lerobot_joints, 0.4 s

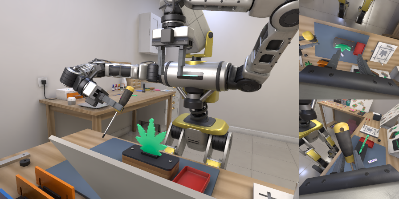R joints 95 56 -100 93 -26 77 -111, 400 -139 171, -36 80 -48, 78 54 33, 26. L joints 131 20 -97 93 129 -96 75, 368 37 305, 0 0 -100, -5 100 0, 50. Torso joints 294. Base. Camera 839 275 314, -82 -54 -18, -55 83 3
{"right_j1.pos": 95.0, "right_j2.pos": 56.3, "right_j3.pos": -99.8, "right_j4.pos": 92.9, "right_j5.pos": -25.7, "right_j6.pos": 76.5, "right_j7.pos": -111.0, "right_grip.pos": 24, "left_j1.pos": 130.7, "left_j2.pos": 20.0, "left_j3.pos": -96.8, "left_j4.pos": 93.0, "left_j5.pos": 128.7, "left_j6.pos": -95.7, "left_j7.pos": 75.5, "left_grip.pos": 46, "t1.pos": 293.8, "forward.pos": 0.0, "left.pos": 0.0, "turn_left.pos": 0.0}

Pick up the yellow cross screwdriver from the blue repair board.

{"right_j1.pos": 90.4, "right_j2.pos": 60.4, "right_j3.pos": -98.2, "right_j4.pos": 97.4, "right_j5.pos": -16.3, "right_j6.pos": 67.9, "right_j7.pos": -105.8, "right_grip.pos": 0, "left_j1.pos": 130.3, "left_j2.pos": 17.3, "left_j3.pos": -96.5, "left_j4.pos": 90.6, "left_j5.pos": 128.6, "left_j6.pos": -95.6, "left_j7.pos": 75.8, "left_grip.pos": 46, "t1.pos": 293.9, "forward.pos": 0.0, "left.pos": 0.0, "turn_left.pos": 0.0}
